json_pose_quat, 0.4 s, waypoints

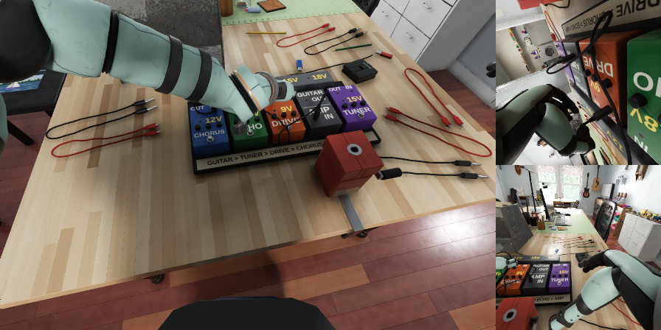R 440 -373 270, 18 62 -76, 96 -27 0, 81, tips 13 -10 103, 18 89 104, 3 90 105. L 645 -78 111, 85 13 -51, -9 99 10, 13, tips 14 -21 91, 14 -58 92, 5 -36 62. Base. Head -1 44. Camera 192 -4 473, 54 -2 -84, -2 -100 0
{"right": {"position": [0.440, -0.373, 0.270], "rotation": [0.207, -0.749, -0.566, -0.274], "gripper": 0.081, "thumb": [0.013, -0.010, 0.103], "index": [0.018, 0.089, 0.104], "middle": [0.003, 0.090, 0.105]}, "left": {"position": [0.645, -0.078, 0.111], "rotation": [0.489, -0.015, 0.870, 0.064], "gripper": 0.013, "thumb": [0.014, -0.021, 0.091], "index": [0.014, -0.058, 0.092], "middle": [0.005, -0.036, 0.062]}, "base": [0.000, 0.000, 0.000], "head": [-0.024, 0.769]}

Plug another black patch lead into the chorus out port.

{"right": {"rotation": [0.207, -0.749, -0.566, -0.273]}, "left": {"position": [0.622, -0.082, 0.171], "rotation": [0.489, -0.016, 0.870, 0.064], "gripper": 0.014, "thumb": [0.014, -0.021, 0.090]}}
